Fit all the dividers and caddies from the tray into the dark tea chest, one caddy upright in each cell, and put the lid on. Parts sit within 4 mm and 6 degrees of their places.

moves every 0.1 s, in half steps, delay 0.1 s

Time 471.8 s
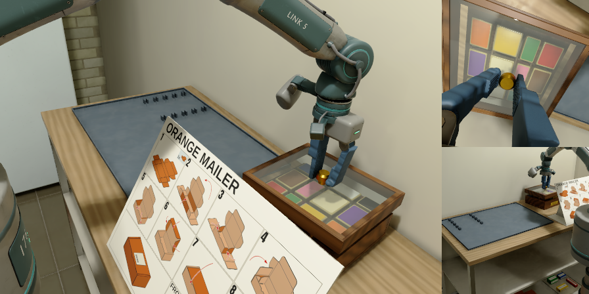C531 R559609407501600501436500577029e476505381

hold
R496504498
R496514498
R496524498
R497526501
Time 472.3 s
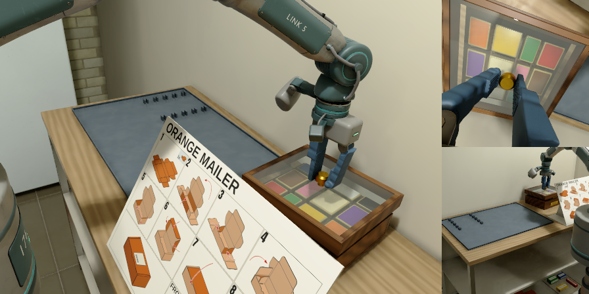C531 R559611407501600501436500577029e476506381

R497524501
R496518500
R496508498
hold
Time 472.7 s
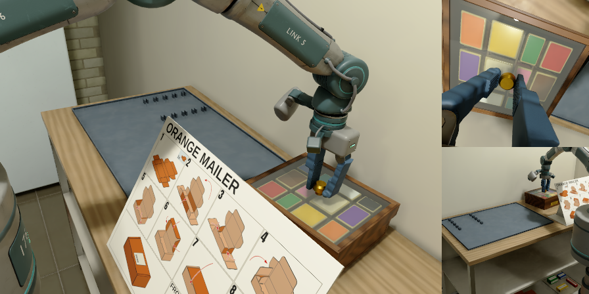C531 R559617407501600501436500577029e477509382

hold
R498500499500500500515
hold
hold
